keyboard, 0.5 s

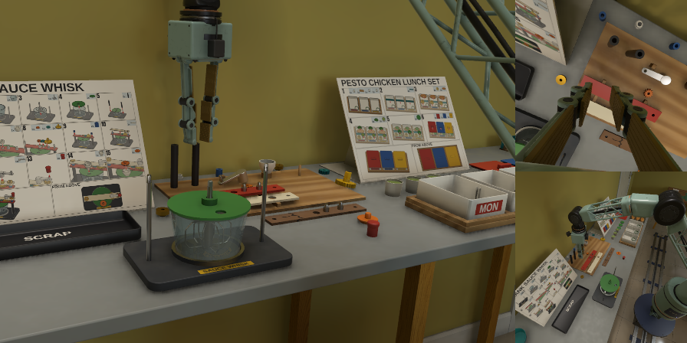R -118 278 1251, 1 100 -2, 68 1 74, 35. Base. Camera 1303, 2 28 96, 100 -6 0

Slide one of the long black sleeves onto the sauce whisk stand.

> a14 f9 w85 e3
